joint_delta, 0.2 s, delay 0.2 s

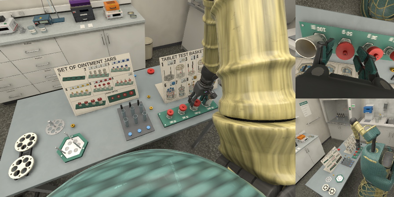R joints 134 7 -31 129 66 -19 94, 485 -473 958, 0 0 -100, 12 99 0, 67. Torso joints 759. Base. Head -20 51. Camera 122 -26 1601, 59 -21 -78, -34 -94 0

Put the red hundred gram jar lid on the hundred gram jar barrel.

R510475486504481474514500 B500500500
